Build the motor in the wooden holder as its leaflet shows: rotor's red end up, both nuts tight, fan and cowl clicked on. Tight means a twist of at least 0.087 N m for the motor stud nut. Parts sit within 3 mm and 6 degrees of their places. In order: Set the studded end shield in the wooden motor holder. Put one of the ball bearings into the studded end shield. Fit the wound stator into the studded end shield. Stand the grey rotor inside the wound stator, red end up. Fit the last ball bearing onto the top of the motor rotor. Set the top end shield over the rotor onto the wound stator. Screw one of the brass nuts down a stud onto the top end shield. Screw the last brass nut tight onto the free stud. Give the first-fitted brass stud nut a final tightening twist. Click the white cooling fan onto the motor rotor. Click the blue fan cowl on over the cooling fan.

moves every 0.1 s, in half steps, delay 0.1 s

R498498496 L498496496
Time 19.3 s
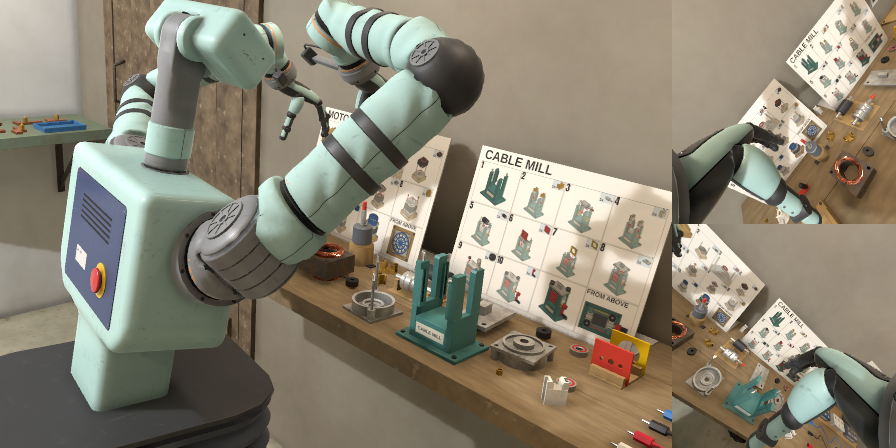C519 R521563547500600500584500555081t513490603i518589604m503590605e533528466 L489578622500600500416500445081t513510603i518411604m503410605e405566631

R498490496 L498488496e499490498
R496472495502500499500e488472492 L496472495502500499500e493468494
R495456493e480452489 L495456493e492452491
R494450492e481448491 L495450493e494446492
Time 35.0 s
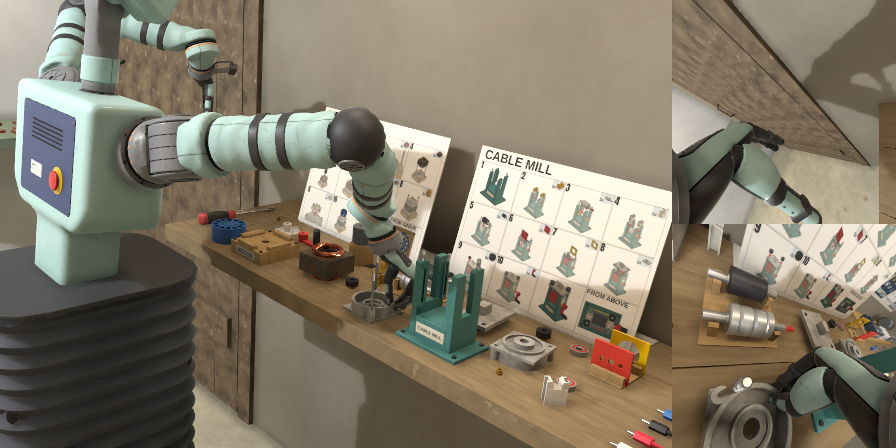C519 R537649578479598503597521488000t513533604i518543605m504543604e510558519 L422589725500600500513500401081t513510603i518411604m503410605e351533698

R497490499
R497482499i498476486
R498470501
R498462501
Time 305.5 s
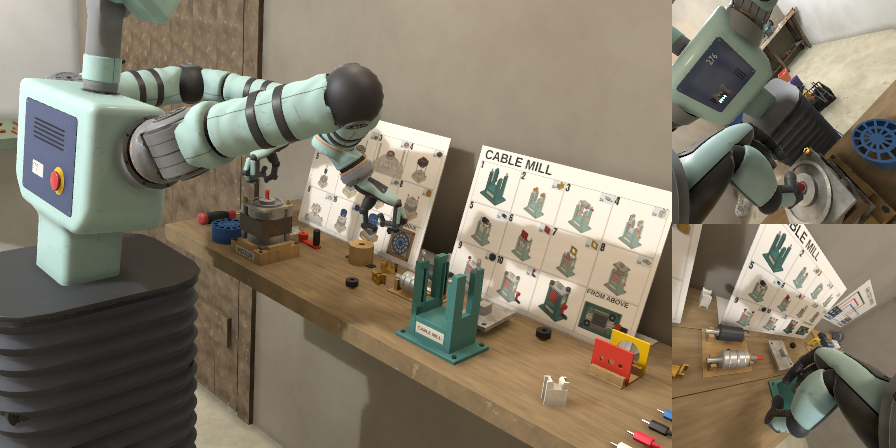C519 R529617585499600500598501479009t514524591i514555592m505536562e508542521 L464614649500600500570500571009t514476591i514445592m505463562e415567689

L480502500499408498500e425570545
L482502499499408498500
L483504501497408499500
L480506500497410499500
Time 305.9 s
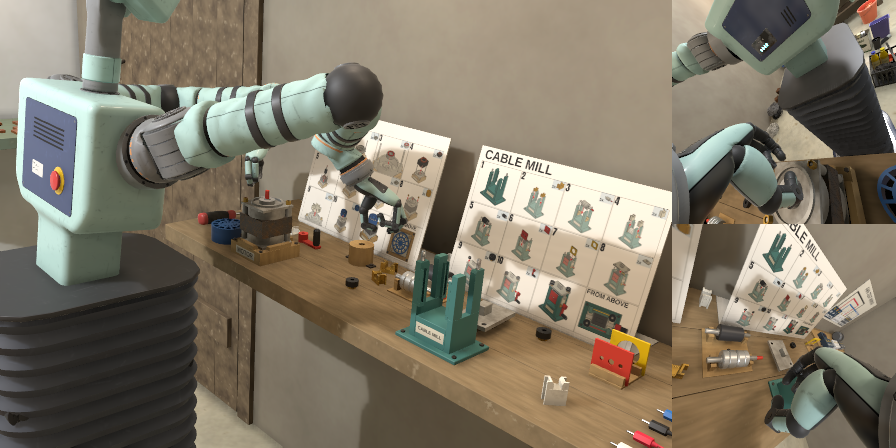C519 R529617585499600500598501479009t514524591i514555592m505536562e508542521 L461615650500600501507499600009t514476591i514445592m505463562e399581699

L482506499499414498500
L486510497499434498500
L490514498497458499500
L495520498498480501500
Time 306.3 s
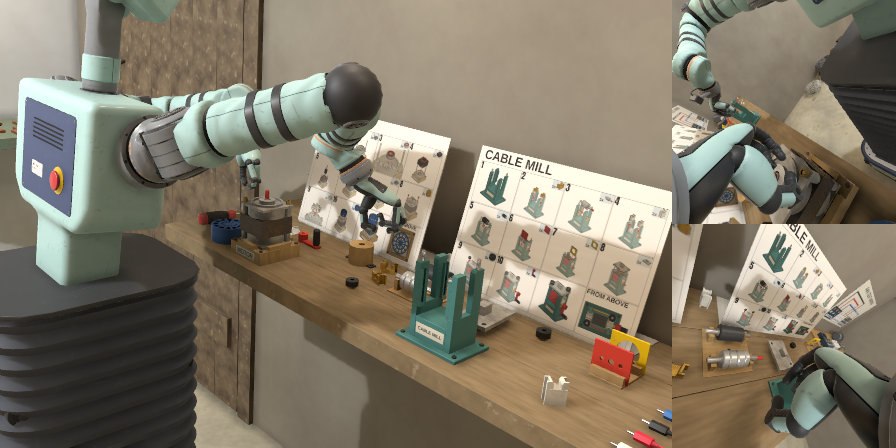C519 R528617585500600500598500479009t514524591i514555592m505536562e508542521 L457617650500600501448500586009t514476591i514445592m505463562e385589703

L497522499
L498514501
hold
R497496499
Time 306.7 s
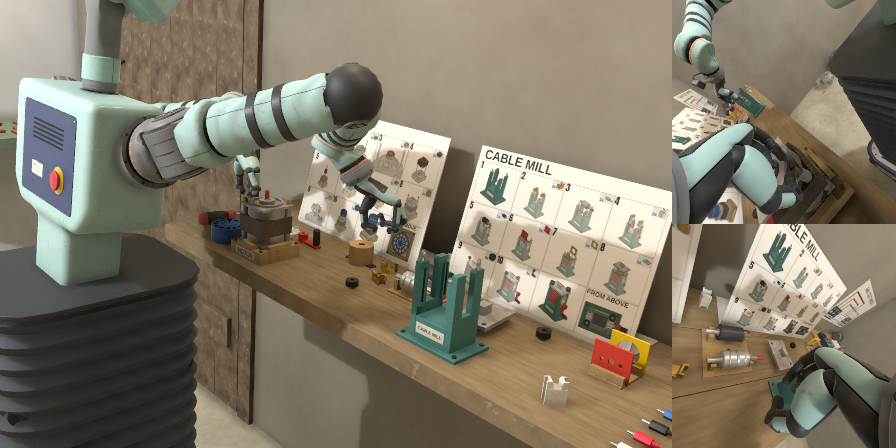C519 R529617585499600500598501479009t514524591i514555592m505536562e508542521 L457621650500600500441500581009t514476591i514445592m505463562e382592703

hold
L497498499
L499508498500498500500
L499516498500494500500
L497512499
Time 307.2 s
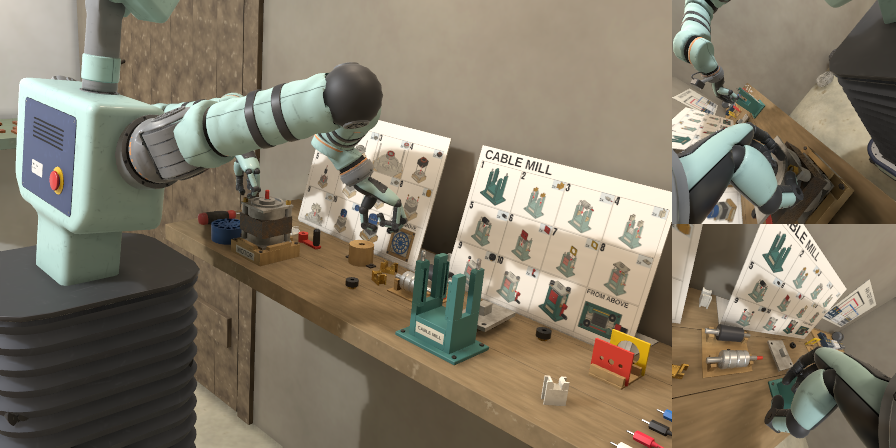C519 R529617585500600500598500479009t514524591i514555592m505536562e508542521 L457622650500600500441500580009t514476591i514445592m505463562e382593703

hold
hold
L498502501
L499502503
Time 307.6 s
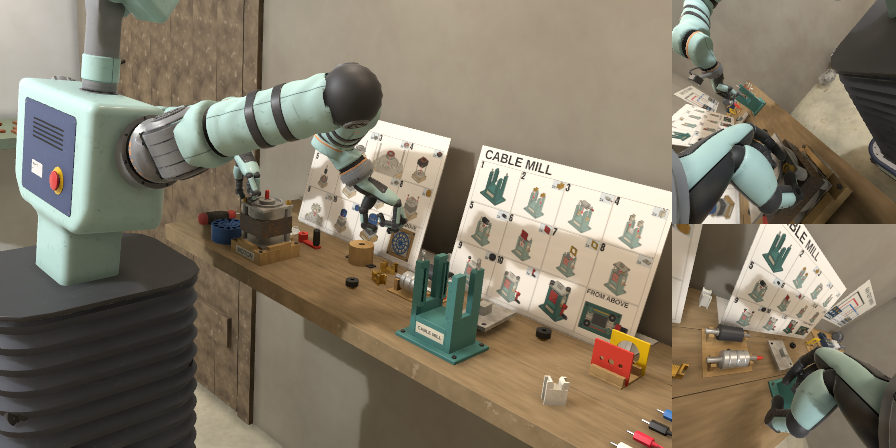C519 R529617585500600500598500479009t514524591i514555592m505536562e508542521 L457624649500600500439500579009t514476591i515445591m505463562e382594703

hold
hold
Lt500497500i500502501
Lt500495500i500504501
hold
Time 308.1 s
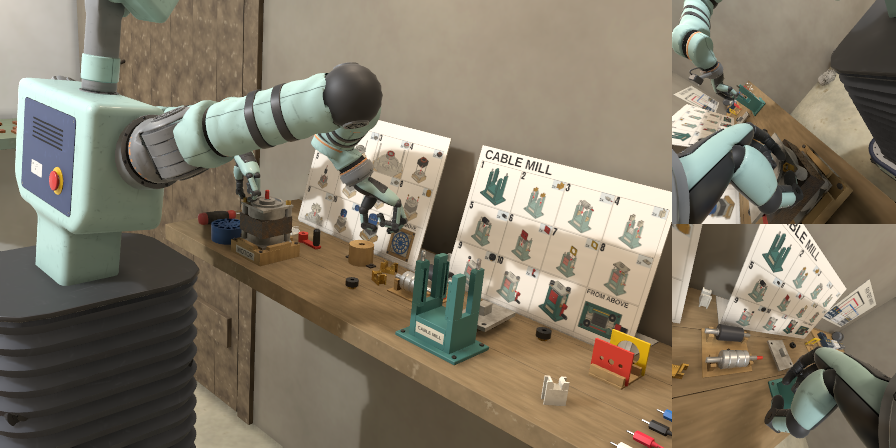C519 R529617584500600500598500479009t514524591i514555592m505536562e508542521 L457624650500600500439500579008t514475591i515446591m505463562e382594703

Li500505500
Lt500503499i500505500
Li500505500
L497500499i500505500
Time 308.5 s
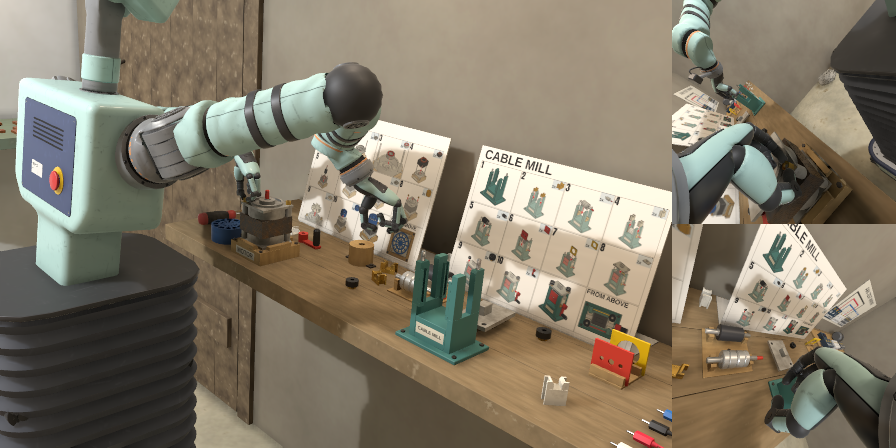C519 R529617585500600500598500479009t514524591i514555592m505536562e508542521 L457624650500600500439500579003t514473591i515451592m505463562e382594703

Lt501493497i501507496m500500499
Lt502484492i503513490m500500497
Lt503478488i504517485
L496500502500506500500i504517486m500500497
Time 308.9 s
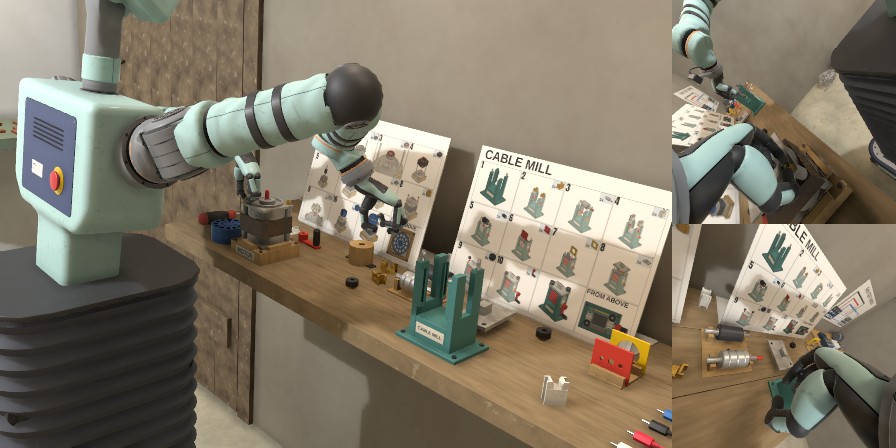C519 R529617584499600500598501479009t514524591i514555592m505536562e508542521 L457624650500600500439500579001t515472589i516453591m505463560e382594703

L496498500500530500500t503480488i505519485m500500497
L497498499502556499500
L497498497500570500500m500500497
L497498497500572500500i505520484
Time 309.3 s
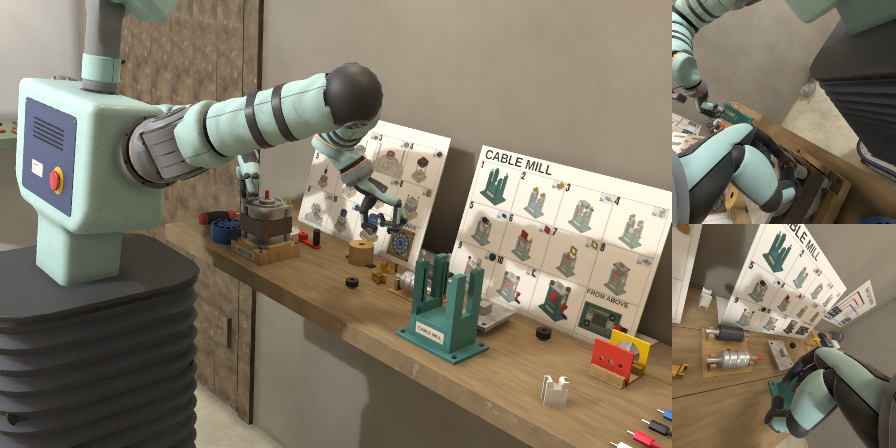C519 R529617585500600500598500479009t514524591i514555592m505536562e508542521 L457624650500600500464500593001t516471590i515453592m505463557e385592702

L495500498500572500500
L493500499500568500500t500480487m500500498
L493498499500544500500
hold
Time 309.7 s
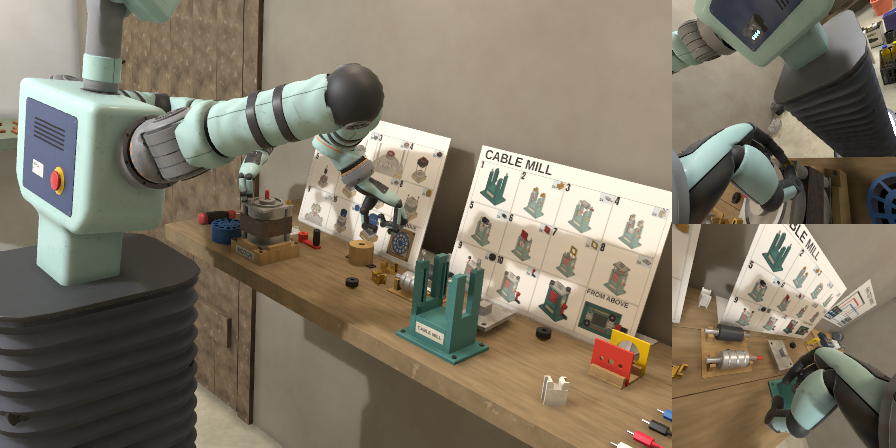C519 R529617584499600500598501479009t514524591i514555592m505536562e508542521 L457624649499600500513500599001t518471590i515453592m505463554e396586700

Lt499480487m500499499
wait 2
Lt499484491i504517488
Lt499494498i501506497
Lt500501500i500499500
Lt500502500
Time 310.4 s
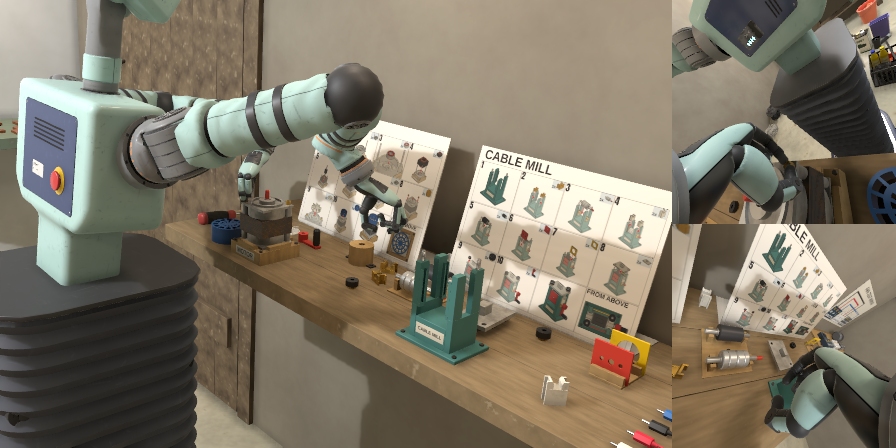C519 R529617584499600500598501479009t514524591i514555592m505536562e508542521 L457624649499600500516500599001t518471590i515453592m505462553e397585699

Lt501502500i500498500
Lt500503500i499497500
Lt499505500i499494499m500501502
Lt498503500m500501505
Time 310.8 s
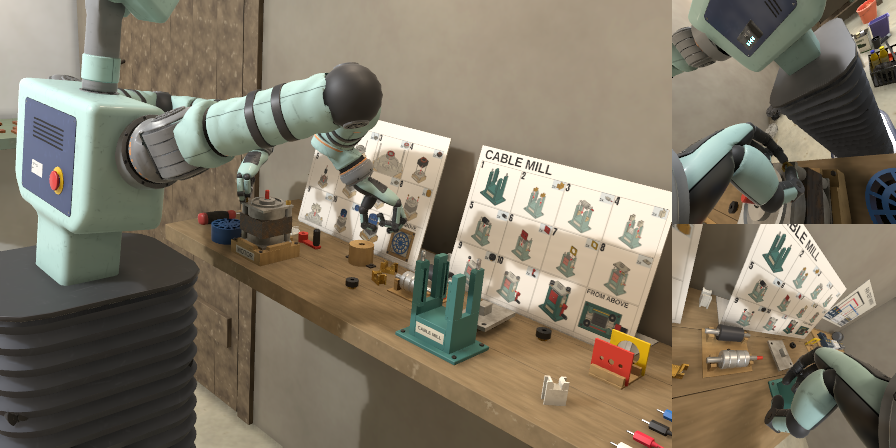C519 R529617585500600500598500479009t514524591i514555592m505536562e508542521 L457624649499600500516500599005t518474590i515450592m505462553e397585699

Lt498501500m500501506
Lt498499500i500499500m500500506
Lm500500504
Lm500500503
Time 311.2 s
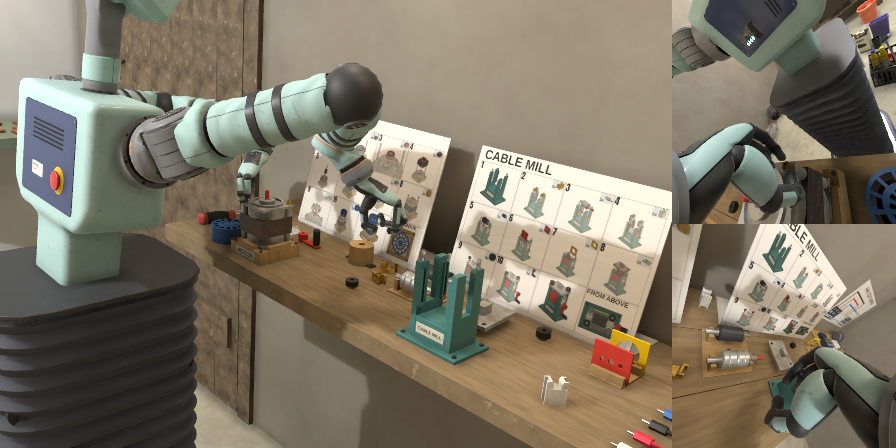C519 R529617585500600500598501479009t514524591i514555592m505536562e508542521 L457624649499600500516500599009t516476590i515445591m505464559e397585699

Lt499500500
hold
hold
L498498501500476500500
L498498501500452500500
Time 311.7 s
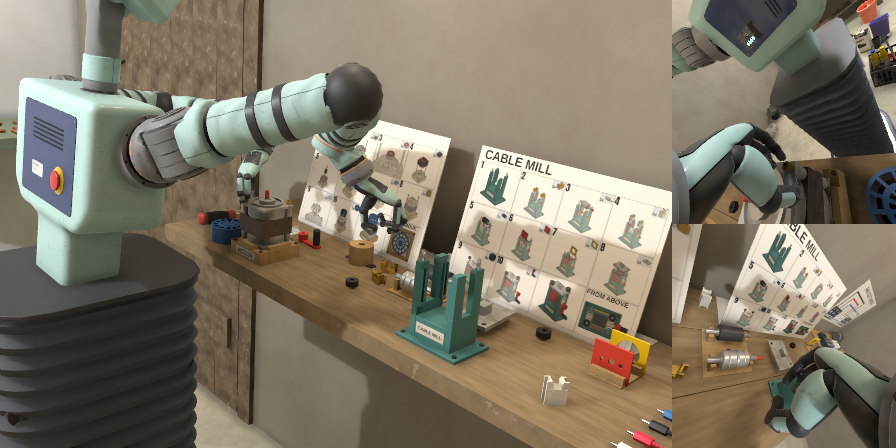C519 R529617585500600500598501479009t514524591i514555592m505536562e508542521 L457624649499600500514500599009t515476590i515445592m505464562e397585699

L496498502499444498500e459534511
L496498502499442498500
L496498502500442500500
L498498501500448500500
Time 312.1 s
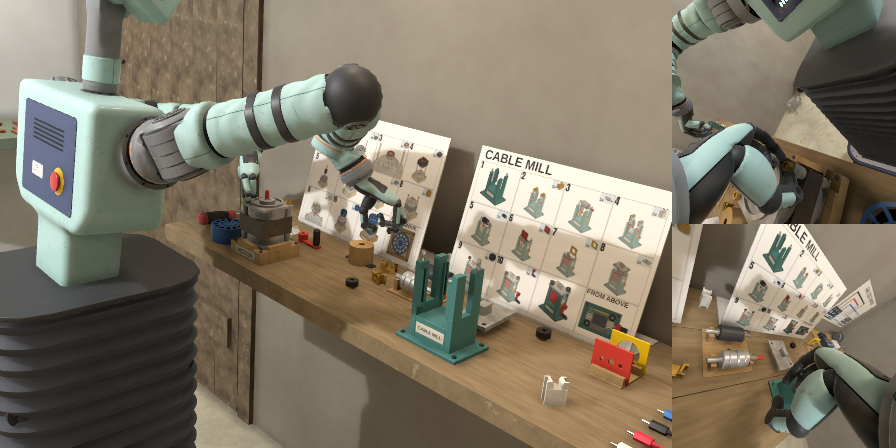C519 R529617585500600500598500480009t514524591i514555592m505536562e508543521 L457624650500600500471500596009t515476590i515445592m505464562e389591702

L499498498500468500500
hold
hold
hold
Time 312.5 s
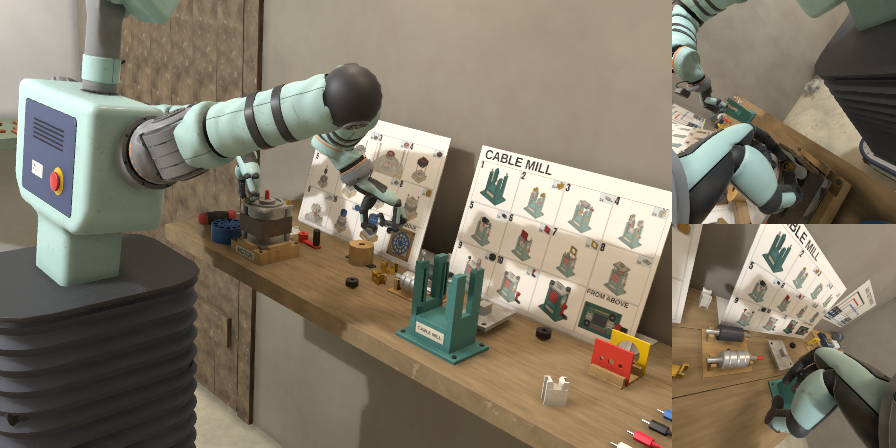C519 R529617585500600500598500479009t514524591i514555592m505536562e508543521 L457624650500600500453500588009t515476590i515445592m505464562e384593703

Lt500496500i500505500
hold
Li501505500
Lt500498500i501505500
Lt500503500i501505500
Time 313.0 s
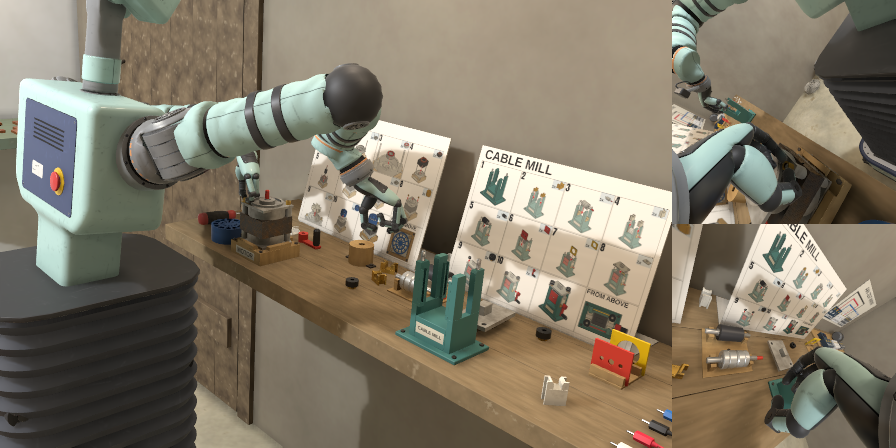C519 R529617585500600500598500479009t514524591i514555592m505536562e508543521 L457624650500600500453500588003t515472590i515450592m505464562e384593703

Li500505500
Lt500498499i500504498
Lt501488494i502511492m500500498
L496498502t502480489i504517486m500500497
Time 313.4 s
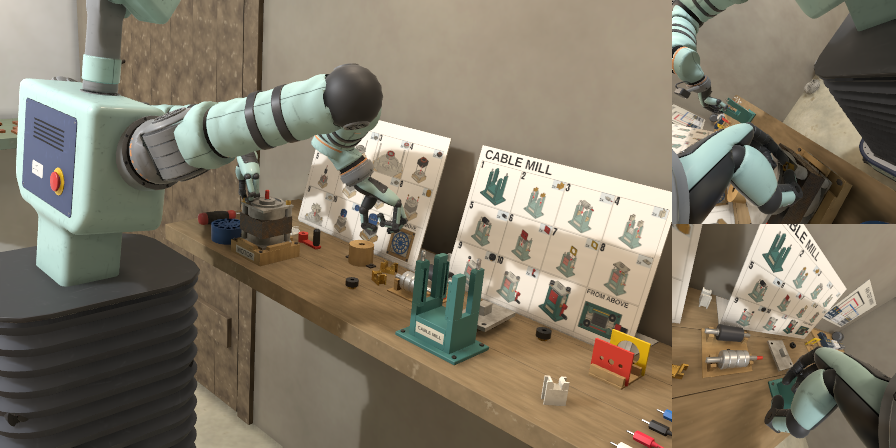C519 R529617584500600500598501479009t514524591i514555592m505536562e508543521 L457624650500600500453500588003t515474590i515453592m505464562e384593703

Lt503480488i505518485
L496498500500516500500t503479487i504520484m500500497
L496498500500544500500m500500497
L496498500500564500500
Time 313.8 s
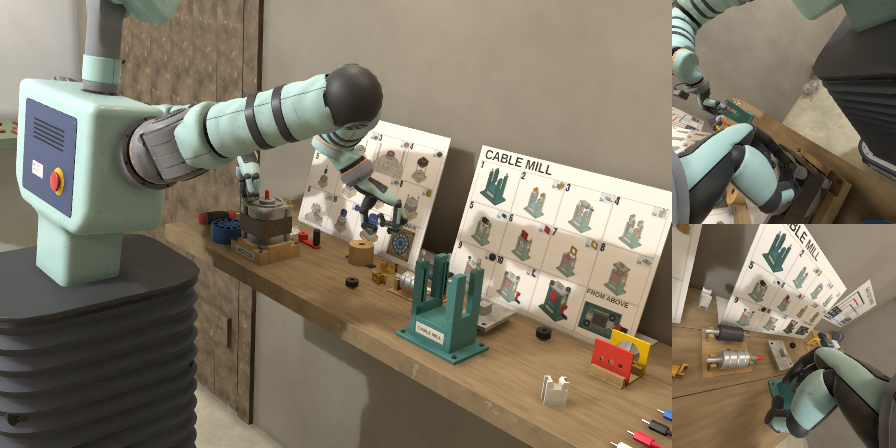C519 R529617584500600500598500479009t514524591i514555592m505536562e508543521 L457624650500600500457500590000t515472590i515453592m506464559e385592703

L495498498500572500500m500500497
L495500498500572500500
L493500499500572500500
L491500499500556500500m500499498
